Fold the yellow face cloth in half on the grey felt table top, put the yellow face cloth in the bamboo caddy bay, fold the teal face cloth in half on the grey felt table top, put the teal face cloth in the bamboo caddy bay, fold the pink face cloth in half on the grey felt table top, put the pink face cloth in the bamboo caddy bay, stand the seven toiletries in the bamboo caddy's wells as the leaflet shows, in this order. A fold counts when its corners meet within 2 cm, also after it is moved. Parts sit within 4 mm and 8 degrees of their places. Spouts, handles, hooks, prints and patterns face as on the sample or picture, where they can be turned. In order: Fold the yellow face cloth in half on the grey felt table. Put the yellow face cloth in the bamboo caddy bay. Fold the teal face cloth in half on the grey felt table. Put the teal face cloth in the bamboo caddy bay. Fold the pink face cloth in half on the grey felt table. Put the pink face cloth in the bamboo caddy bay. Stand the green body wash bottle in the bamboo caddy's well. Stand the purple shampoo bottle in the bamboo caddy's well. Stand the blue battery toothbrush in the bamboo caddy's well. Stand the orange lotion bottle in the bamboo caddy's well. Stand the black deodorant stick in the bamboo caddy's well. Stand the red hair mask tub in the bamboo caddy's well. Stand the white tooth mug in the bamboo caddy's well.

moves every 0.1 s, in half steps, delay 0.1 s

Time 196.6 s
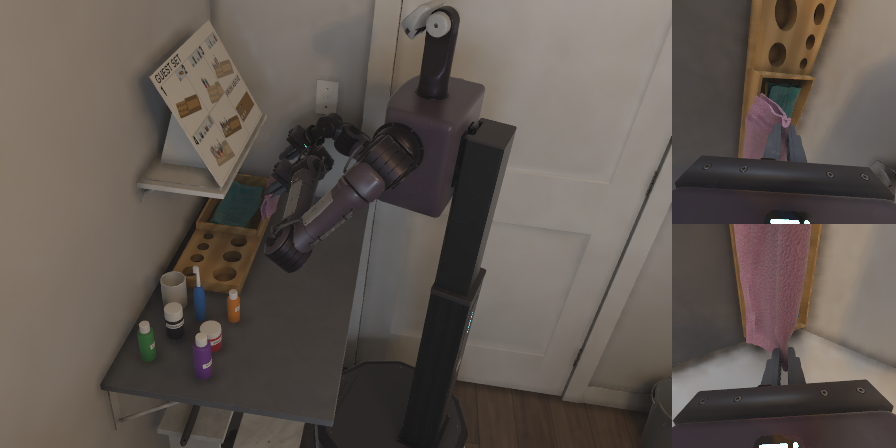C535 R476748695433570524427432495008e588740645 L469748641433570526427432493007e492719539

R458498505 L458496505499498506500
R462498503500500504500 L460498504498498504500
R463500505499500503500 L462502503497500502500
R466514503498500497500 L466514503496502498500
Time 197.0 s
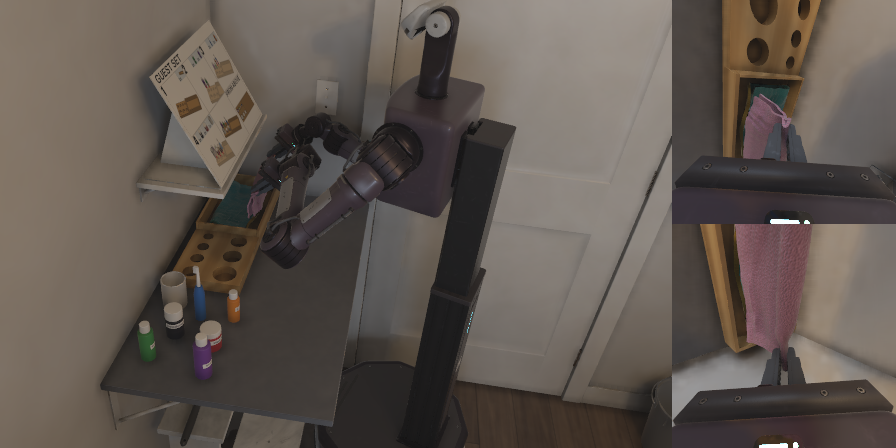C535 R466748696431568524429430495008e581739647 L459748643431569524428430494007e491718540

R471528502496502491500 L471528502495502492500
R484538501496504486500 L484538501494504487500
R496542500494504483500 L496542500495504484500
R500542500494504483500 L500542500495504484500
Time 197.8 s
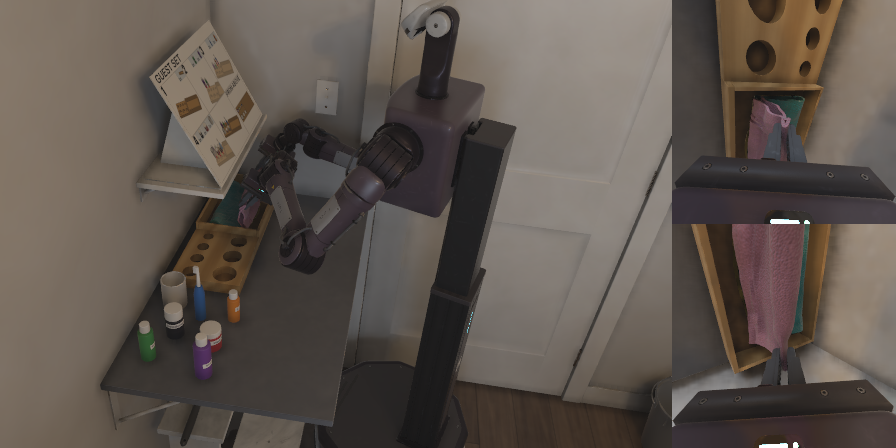C535 R458764697446582521417445502008e569736655 L451764643447582521416445502007e502728547

R471530502498502489500 L472530504496502491500
R473528503497502488500 L472528504498502489500
R473526503495502489500 L471526502497502488500
R471524502496502491500 L471524502495502489500
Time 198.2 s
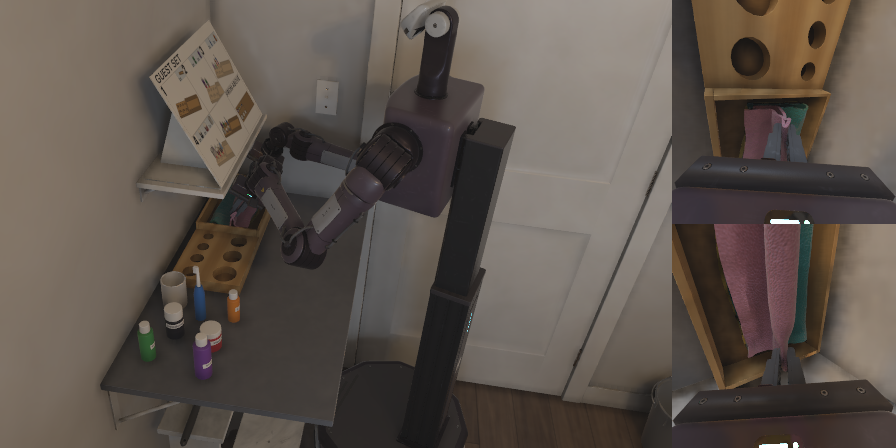C535 R451771698454587519412452505008e560732658 L443771644453586519412452504007e502728553

R469520503496500491500 L470520505496502491500
R473516503496500491500 L473518503496500491500
R479512501497502492500 L479512501497500492500
R486508500 L487508501498502494500
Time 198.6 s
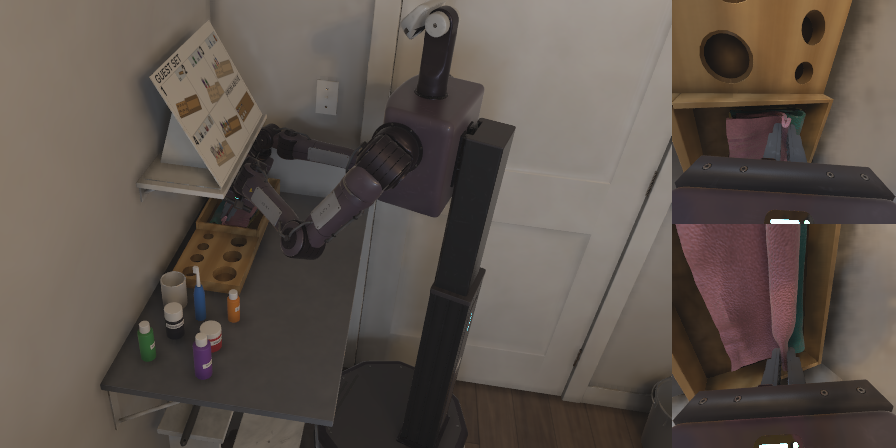C535 R444776699461590517409459507008e551727661 L437776645460590517409459506007e501726559

R491504501498500497500 L490504499
R497500499 L496500498499500498500
hold
L502498499
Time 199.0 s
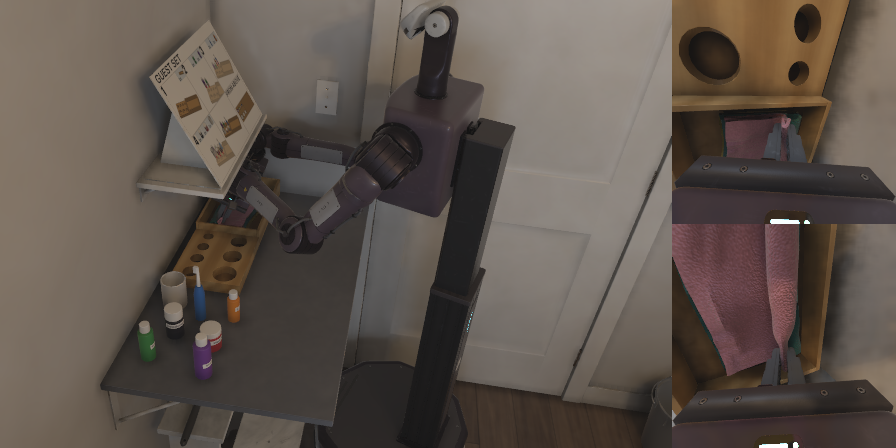C535 R442777699463591516408461507008e548725661 L435777646462591516408461507007e500725561

hold
R503500501
R503502501 L502502499
R502504499500500500508 L502506499500500500510
R502504499 L502504499500500500509
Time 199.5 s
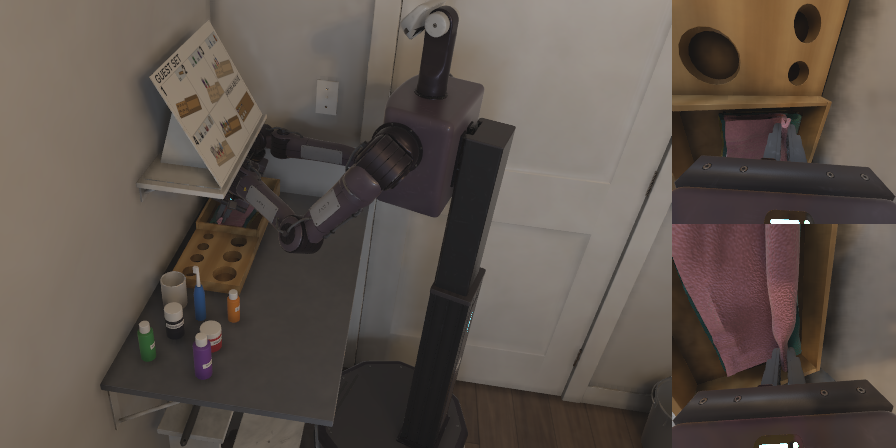C535 R442778699463591516408461507008e548725661 L435778646462591516408461507007e500725560

hold
hold
hold
hold
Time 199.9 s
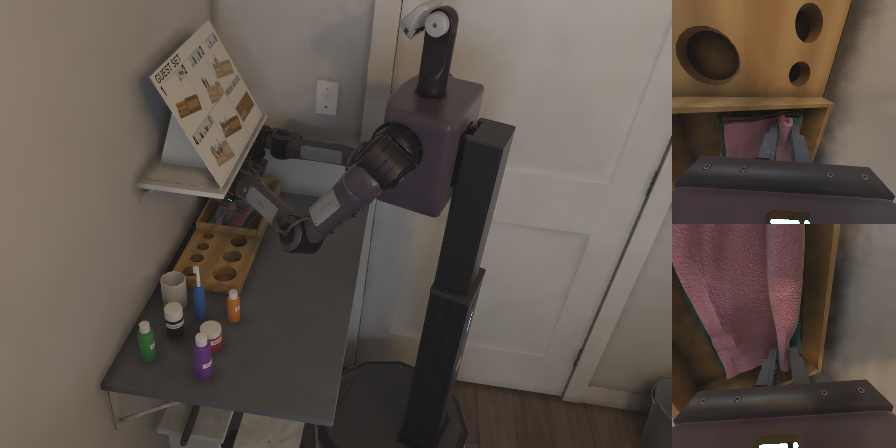C535 R442778699463591516408461507016e548725661 L435778646462591516408461507016e500725561

R502498499500500500507 L502498499500500500507
R500496500 L499496498
R497496499500500500508 L496496500500500500515
R494494499 L493496500
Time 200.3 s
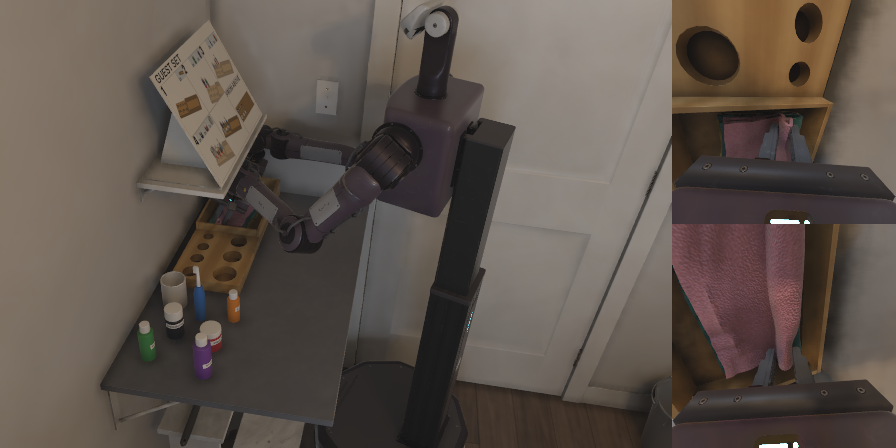C535 R441778699463591516408461507029e548724661 L434778645463591516408461507016e500725561

R494494499500500500507 L493494500500500500518
R494496499 L494494499
R496496500500500500507 L494496499500500500507
R496494500 L494496499
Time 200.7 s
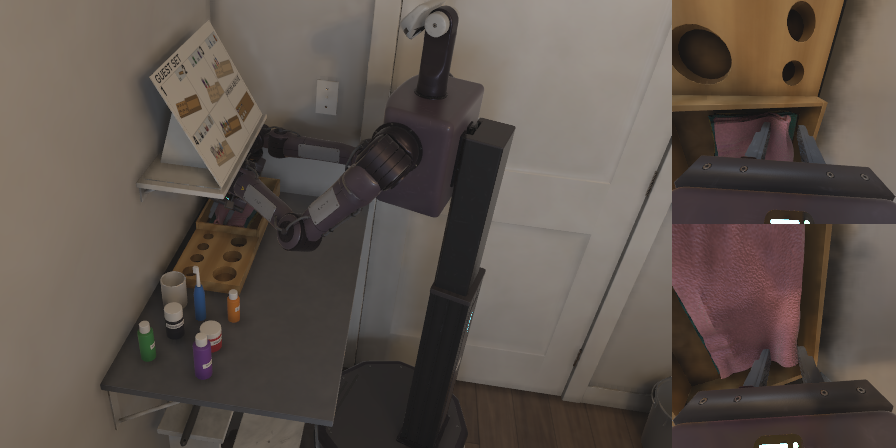C535 R439777699463592516408462507044e546723662 L432777646463591516408461507044e499724562

R496494500 L496494500
R494494499 L496494500
R494496499 L494496499
hold
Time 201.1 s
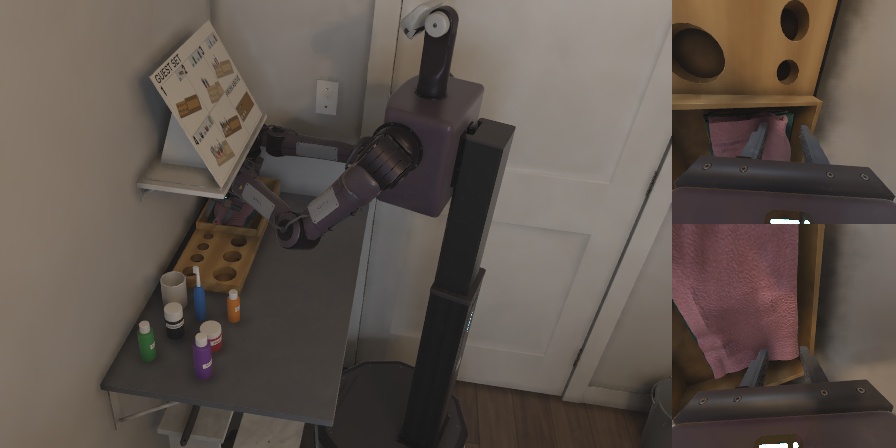C535 R438777699463592516408462508045e544721662 L431777646463591516408461507045e498724563

hold
hold
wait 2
R504498500
hold
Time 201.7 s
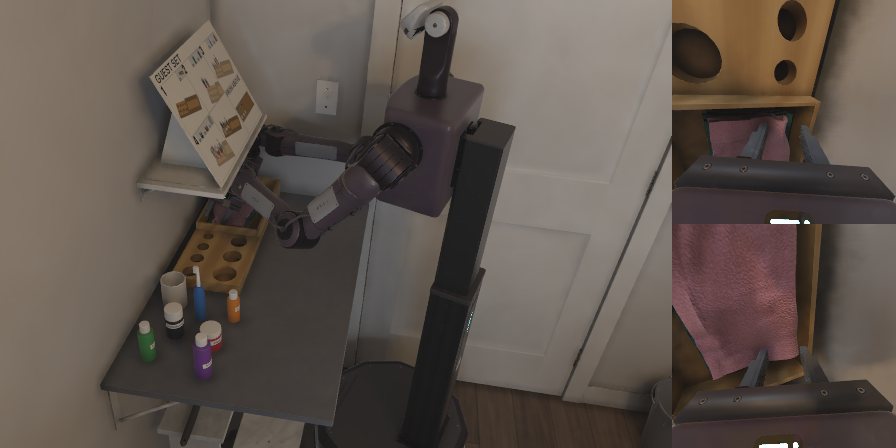C535 R438777699463592516408462507045e544721662 L430777646463591516408461507045e498724563

hold
hold
R506490498501500502500 L505490497501500502500
R509482496500500504500 L509482496502500506500
R515474493503500508500 L513474494501500509500
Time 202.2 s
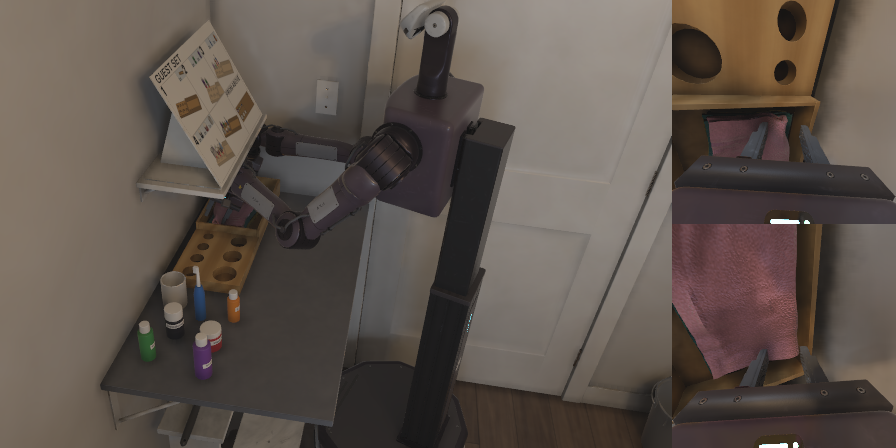C535 R438775699462591516408461507045e546723662 L431775646462591516408460507045e499724561

R519470493503498508500 L517470494502498511500
R526470493504498509500e532524498 L522472490503498512500
R532474491503498512500 L524478489501498513500
R540478488505498511500 L527482487500498514500
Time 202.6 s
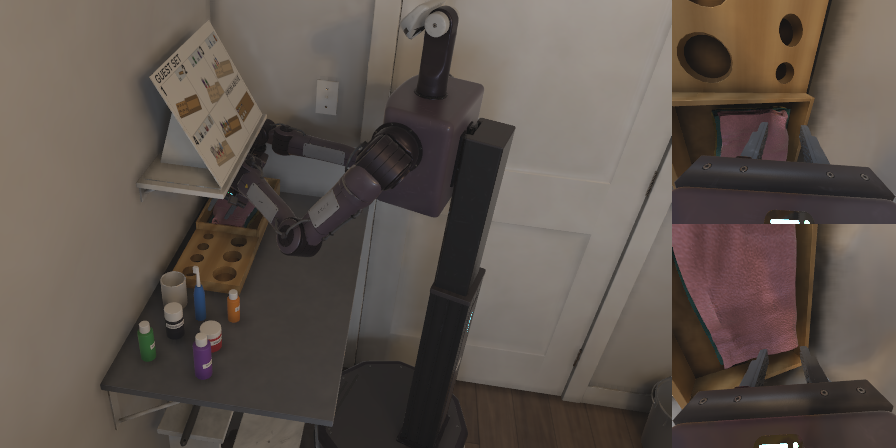C535 R442769698456588518411454505045e555729660 L434770644454587517412452505045e499726555

R545480488504500509500 L528482489500498514500
R545482485504500507500 L530486488499498513500
R545486485503498505500 L529488486499500513500
R546490487502500503500 L527488487500500512500
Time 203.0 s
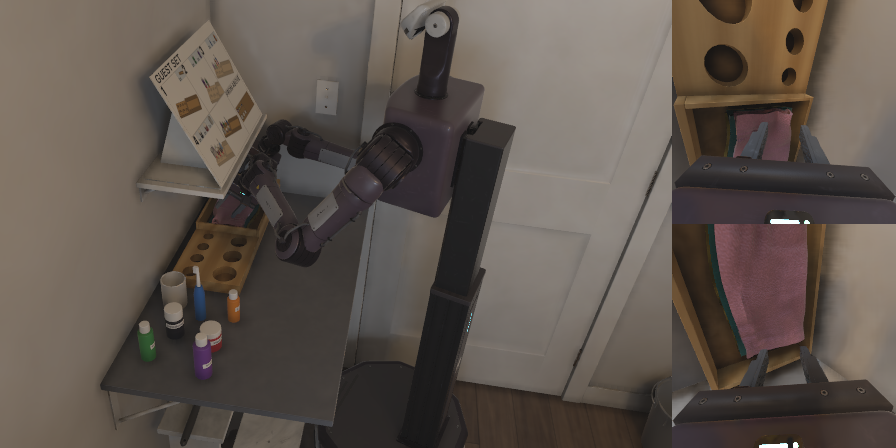C535 R452765695450584520414448503045e566735657 L441766641445582516418443504045e498725547

R546490487 L527488487499500510500
R545490485 L530488488497502509500
R547492484 L530488488495504510500
R546494482 L529488486495506510500
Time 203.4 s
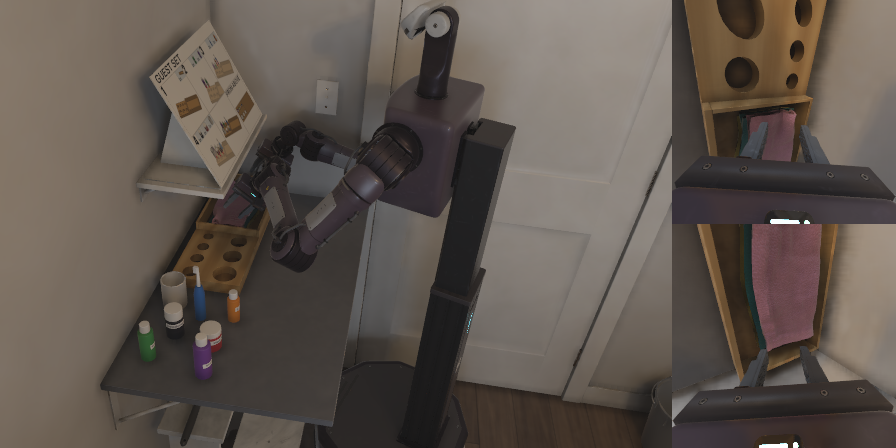C535 R462763692449583521415447503045e576738656 L447764639439577516423437506045e495722541

R546494482 L527490487494508509500
R541496486 L524492489494506509500
R533498488 L521494491494504506500
R523498492 L516496495495504503500
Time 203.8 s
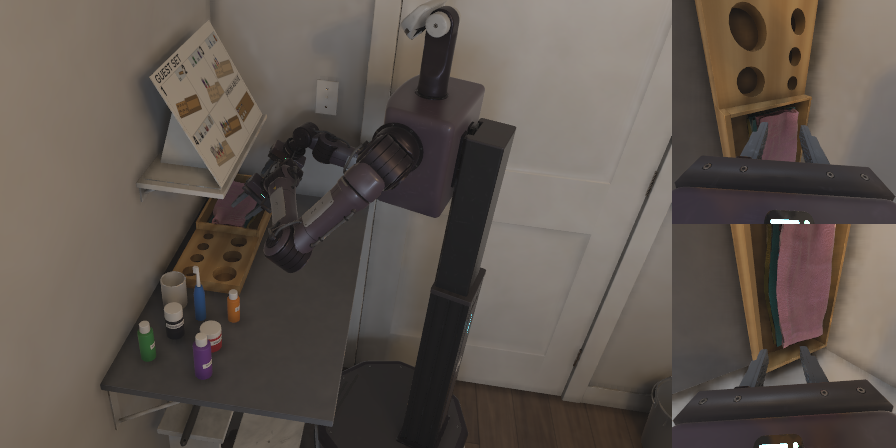C535 R471762688449583521415447503045e584740655 L452762636434573515428432513045e492719538

R516498495 L511496495497504502500
R509500496
hold
hold
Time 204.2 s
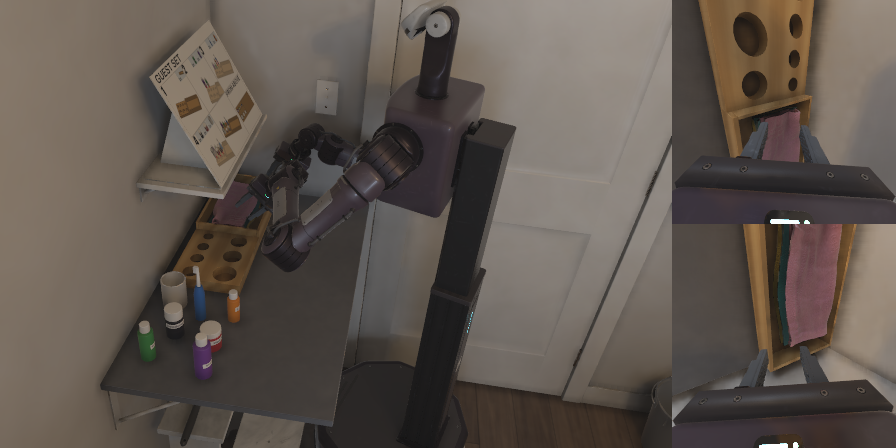C535 R473762687449584521415447503045e586740654 L454762635433573515429432516045e492718537

hold
R502498499
hold
E508502
E530510
E563520
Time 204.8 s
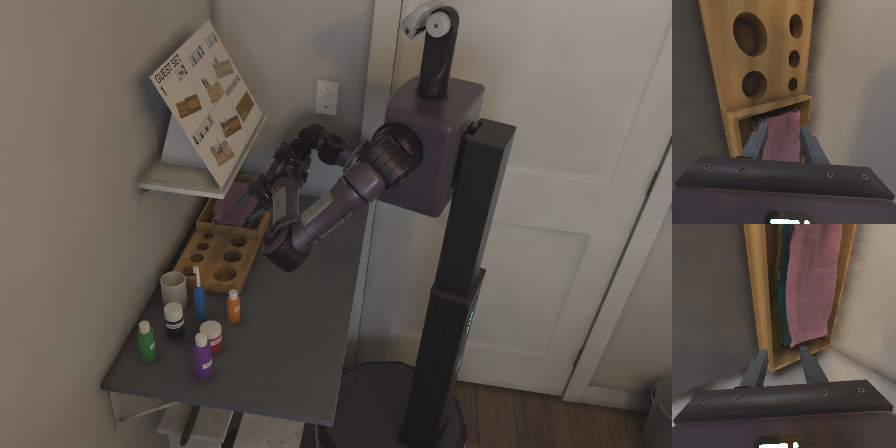C535 R473762687449584521415448503045e586740655 L454762635433573515429432516045e492718537

E596530
E620538
E630541
E625540
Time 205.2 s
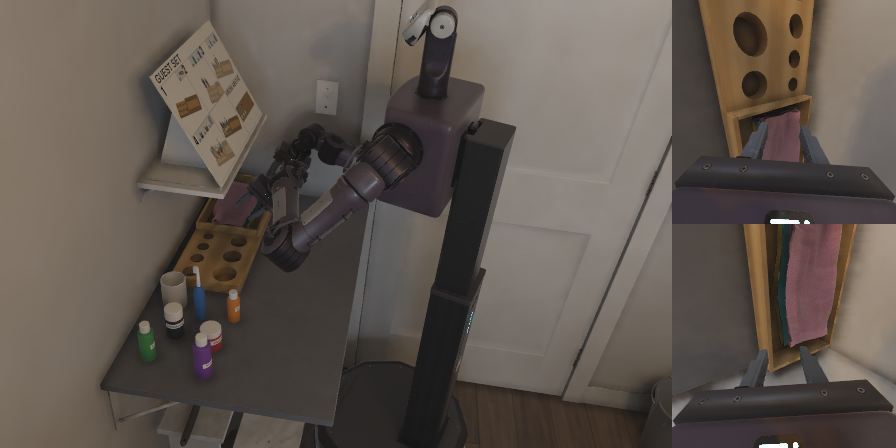C535 R473762687449584521415448503045e586740655 L454762635433573515429432516045e492718537

E605533
E573523
hold
hold
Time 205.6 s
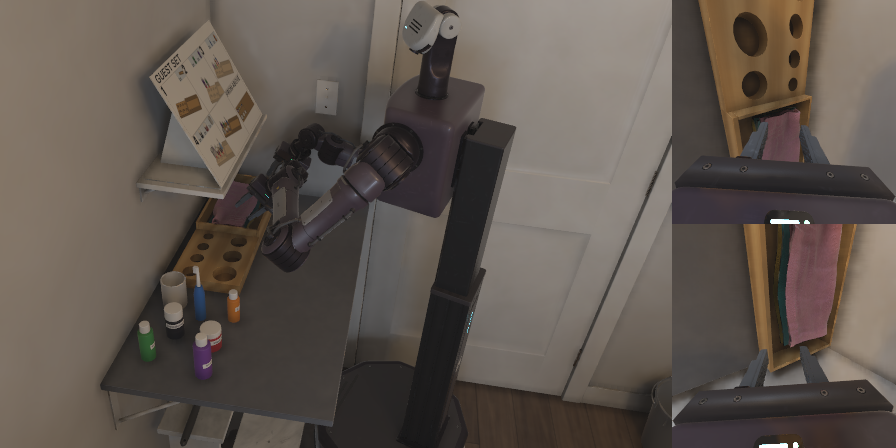C535 R473762687449584521415448503045e586740655 L454762635433573515429432516045e492718537

hold
hold
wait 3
E491495
E467480
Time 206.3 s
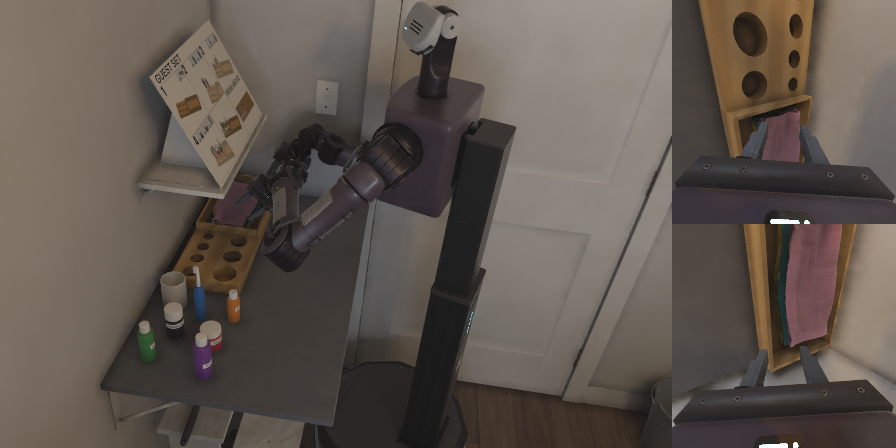C535 R473762687449584521415448503045e586740655 L454762635433573515429432516045e492718537

E435461
E410445
E401440
E415448
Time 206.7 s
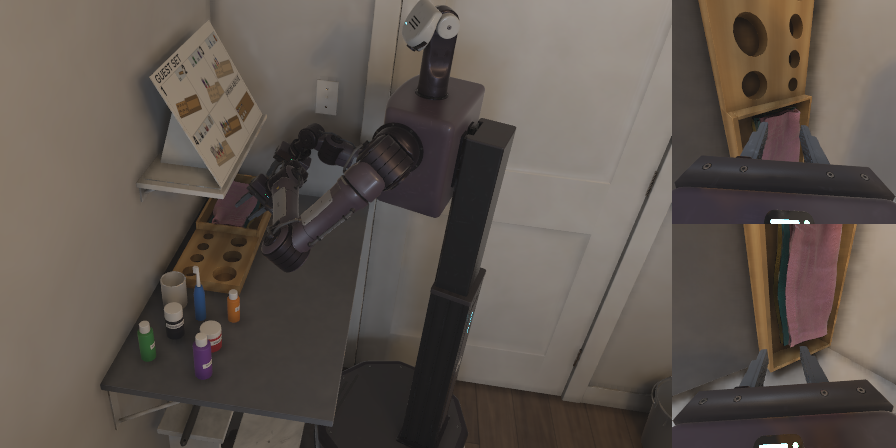C535 R473762687449584521415448503045e586740655 L454762635433573515429432516045e492718537

E445467
hold
hold
hold
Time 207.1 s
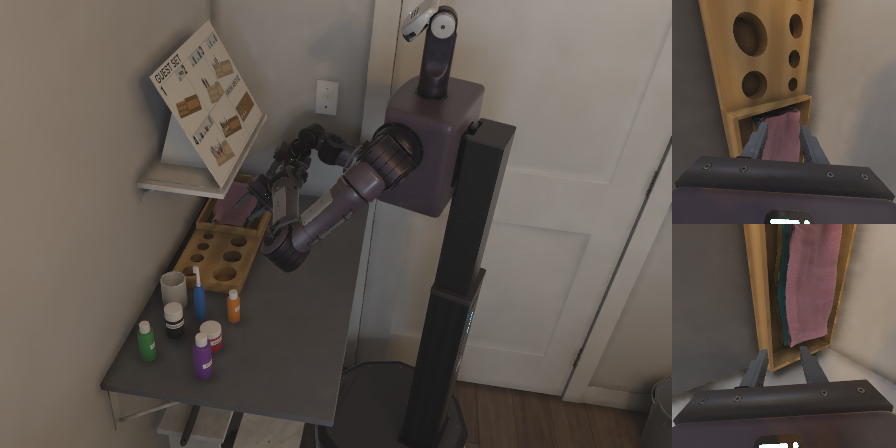C535 R473762687449584521415448503045e586740655 L454762635433573515429432516045e492718537

hold
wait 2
B499500500
B490500500
B475500500
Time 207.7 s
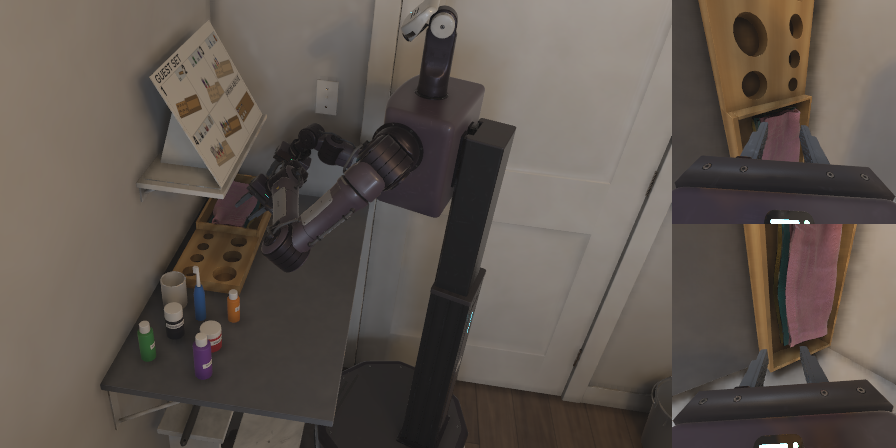C535 R474763687449584520415448503045e587740654 L454762635433573515429432516045e493718537

B462500500
B457500500
B462500499
B477500499
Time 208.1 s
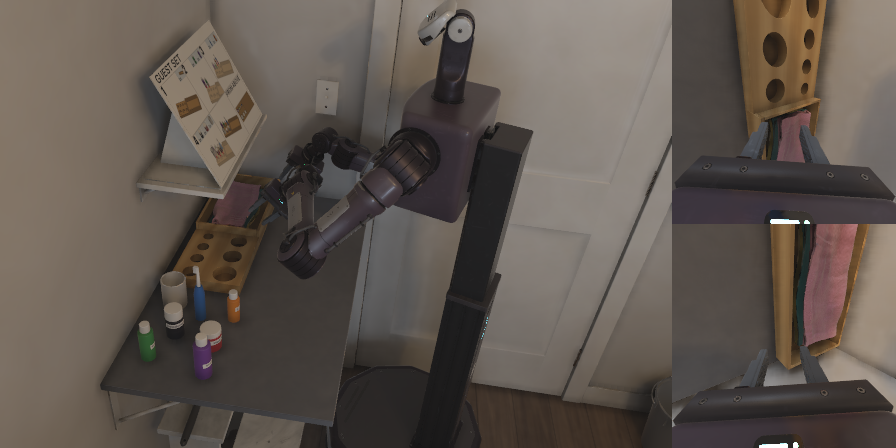C535 R490762679449583521415447503045e603740647 L470761627433573515429431516045e508718529

hold
hold
hold
hold
